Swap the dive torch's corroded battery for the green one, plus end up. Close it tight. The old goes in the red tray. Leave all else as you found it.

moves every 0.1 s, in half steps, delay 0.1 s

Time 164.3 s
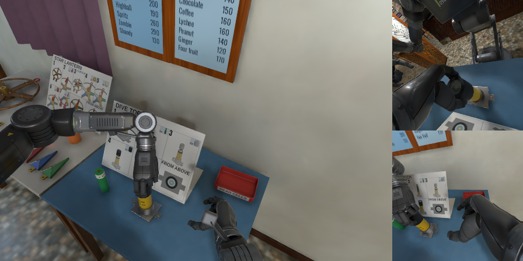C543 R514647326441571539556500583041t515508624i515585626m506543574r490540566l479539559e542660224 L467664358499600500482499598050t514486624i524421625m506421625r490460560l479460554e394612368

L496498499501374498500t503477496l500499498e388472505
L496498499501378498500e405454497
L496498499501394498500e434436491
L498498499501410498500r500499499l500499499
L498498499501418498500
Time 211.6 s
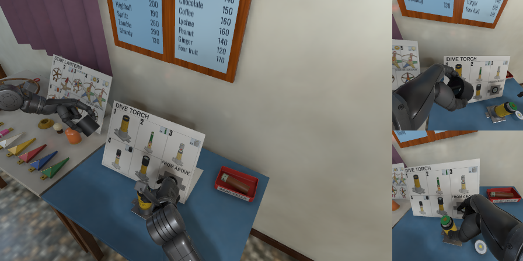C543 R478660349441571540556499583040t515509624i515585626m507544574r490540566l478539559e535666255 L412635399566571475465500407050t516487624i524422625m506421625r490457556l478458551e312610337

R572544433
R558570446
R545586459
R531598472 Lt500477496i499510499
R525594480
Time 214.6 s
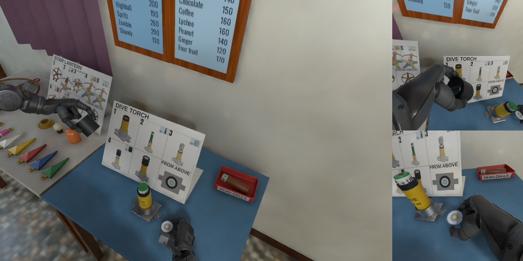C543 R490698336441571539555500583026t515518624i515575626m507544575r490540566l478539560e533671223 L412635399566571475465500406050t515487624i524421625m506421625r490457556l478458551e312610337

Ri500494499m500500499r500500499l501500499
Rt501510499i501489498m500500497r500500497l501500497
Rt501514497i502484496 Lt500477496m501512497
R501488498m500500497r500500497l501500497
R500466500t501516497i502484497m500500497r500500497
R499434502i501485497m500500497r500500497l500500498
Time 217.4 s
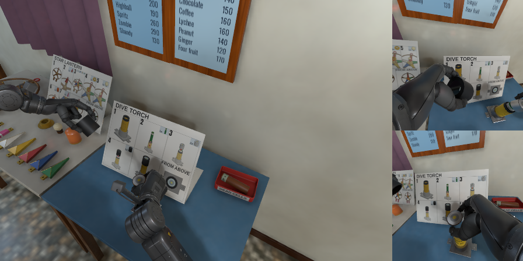C543 R466657356447570548555484582025t515519624i514572625m507545563r490542556l478541551e526670264 L412635399566571475465500407050t516487624i524421625m506421625r490457556l478458551e312610337

R502508501t500516497i503485497r500501500
R504508501
R507506504
R507506504495500503500
R507506504490500507500
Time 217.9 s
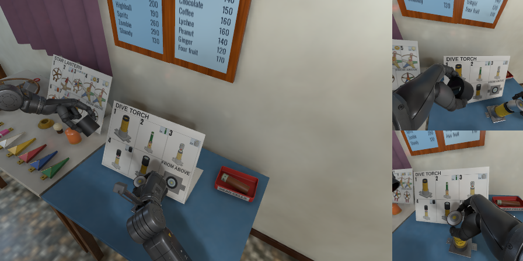C543 R467660357447570548555485582024t513519624i516572626m507545563r490542556l478541551e526671263 L412635399566571475465500406050t516487624i524421625m506421625r490457556l478458551e312610337

R505508504486500511500
R505508504485500510500
R503510503485500510500
R502510501t503515497
R501510498497500503500
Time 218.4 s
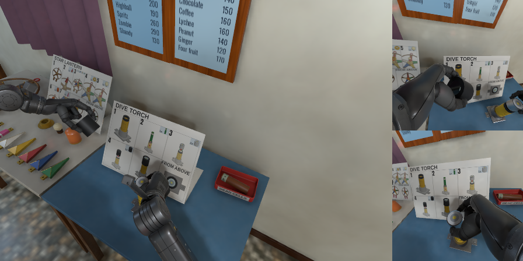C543 R468662358442571541556498583024t513519624i516572626m507545563r490543556l478541551e526670265 L412635399566571475465500406050t516487624i524421625m506421625r490457556l478458551e312610337

R501508496
hold
hold
Lt500477496
hold
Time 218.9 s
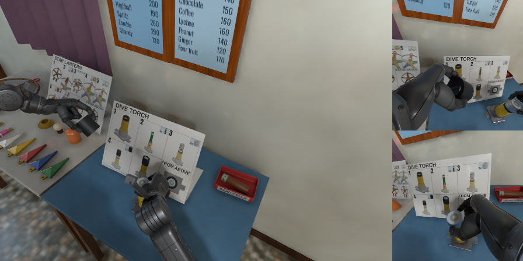C543 R468664358441571539556500583024t515519624i516573626m507545563r490543556l478541551e526670264 L412635399566571475465500407050t516487624i524421625m506421625r490457556l478458551e312610337

Rt500509499i500491499 L506498495499498502500
Rt500502500i500498500 L514498489496490505500
R503492497t500499500i500501500 L525500478493482510500
R513478491t500499500i500501500 L534500468492476514500
R527460481t500498500i500502500 L542502464491470518500e523470521
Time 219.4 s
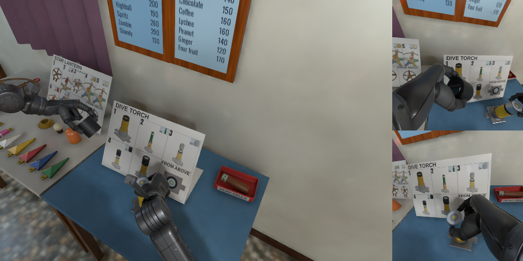C543 R468664358441571539556500583026t515518624i516574626m507545563r490543556l478541551e526670264 L414635398565572477470496405050t514487624i524421625m506421625r490457556l478458551e313609338

R547448468t500498500i500502500 L546502463490466520500e531460530
R563448454t500493500i500507500m500499503r500499502l500499501 L547502462488464519500e545452538
R577462443t500495500m500500506r500499504l500499503 L546502463488464519500e551446540
R584472439m500500506r500497505l501498506 L546500463488464519500t502477496e564440544
R588482436m500500506r500499506l500500504 L547502462489464522500
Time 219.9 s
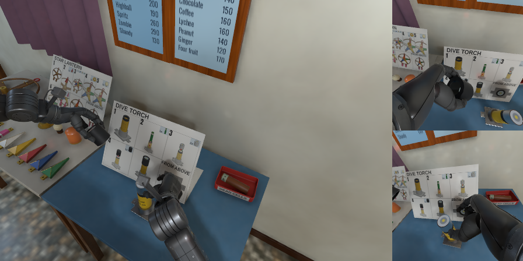C543 R479654350442571540556499583035t515512624i515580626m507544566r490542558l478541552e535664258 L424637390558580487498485401050t514487624i524422625m506421625r490457556l478458551e321600345

R588482436m500499505l500500502 L547504462487464521500
R588482436r500501503l500500502 L547504462487464521500
R586482440r500500502 L546504463488464519500
R581482443r500500502 L546504463488466519500e607440525
R569486449m500500501l501500502e523440407 L546504463488466519500
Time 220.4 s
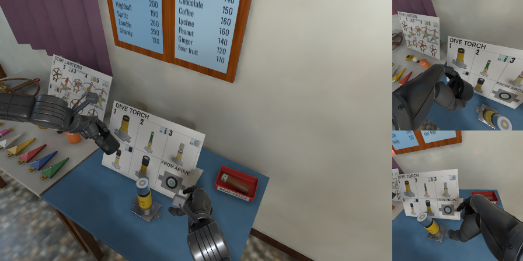C543 R501650335441571540556499583036t515511624i515582626m507543573r490541565l478540557e546654233 L435639382546589494531478407050t515487624i524421625m506421625r490457556l478458551e342585356

R551488461e514448429 L546502465488466519500
R533492474 L546504463488464519500
R516494488 L544504465487464521500
L544506465487466521500
L545504467488466519500
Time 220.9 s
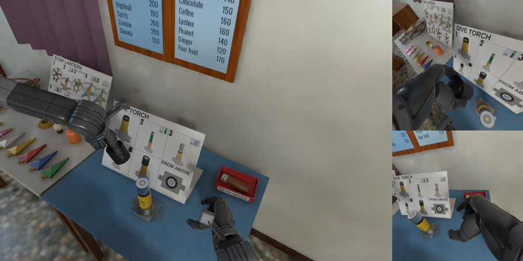C543 R513647327441571540556500583036t515511624i515582626m507543574r490540566l479540559e550644217 L446641373531595496560477424050t515487624i524421625m506421625r490457556l478458551e369574359

L545506467488466519500
L546508465488468519500
L544512465489472516500
L544520465493478510500e579510486
L539526466496486507500
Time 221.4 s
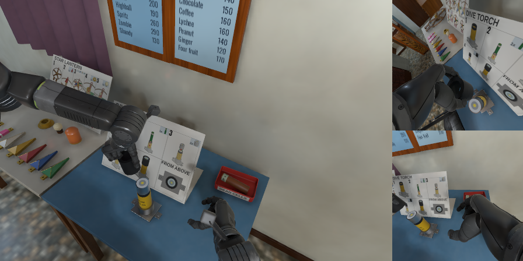C543 R513648327441571540556500583036t515511624i515582626m507543574r490540566l479540559e550644217 L457643365517598493582483445050t515487624i524421625m506421625r490457556l478458551e394574357

L534528470
L525522478t503477496i498511499
L512512489
hold
L496498499498498499500
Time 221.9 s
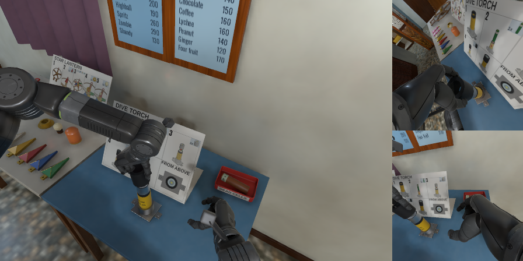C543 R513648327441571540556500583036t515511624i515582626m507543574r490540566l479540559e550644217 L465649359513599493586485451050t516487624i523421626m506421625r490457556l478458551e406577355

hold
L498498499
hold
Lt500477496
hold
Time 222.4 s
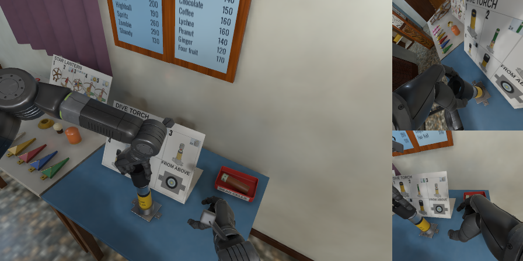C543 R513647327441571540555500583036t515511624i515582626m507543574r490540566l479540559e550644217 L465649359514599492586484452050t516487624i523421626m506421625r490457556l478458551e406577355

hold
hold
hold
R494496498 L493498502
hold
hold
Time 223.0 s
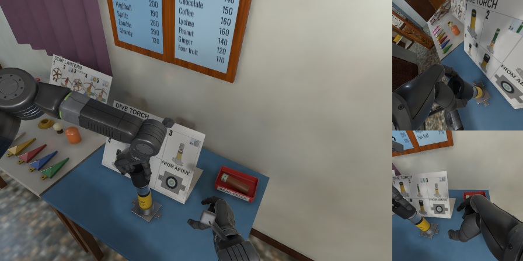C543 R513647326441571540556500583036t515511624i515582626m507543574r490540566l479540559e550644217 L464649359514599492586484452050t516487624i523421626m506421625r490457556l478458551e405577355

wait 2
L498500499
L496504499
L496508499t500477496m501511498
L497510497
L499510498
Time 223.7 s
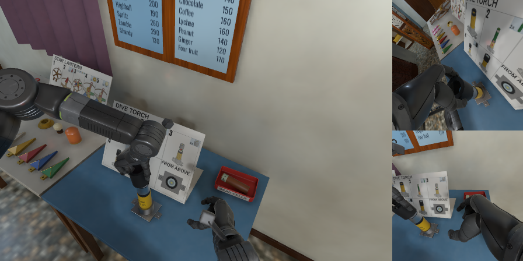C543 R513647326441571540556500583036t515511624i515582626m507543574r490540566l479540559e550644217 L464650359514599492586484452051t515487624i523421626m506421625r490457556l478458551e405577356

L503508497
L506504495502500501500
L508504494505500506500
L506506493507500510500
L504508495507500510500
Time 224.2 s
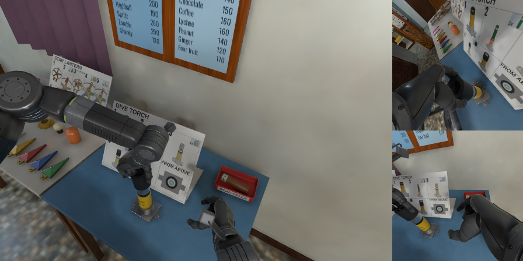C543 R513647327441571540556500583036t515511624i515582626m507543574r490540566l479540559e550644217 L466653358511599494587487452051t514487624i523421626m507420626r490457556l478458551e408579355

L499510498504500507500
L496510499503500505500
R496498501 L496510501
L496510501
L496512501
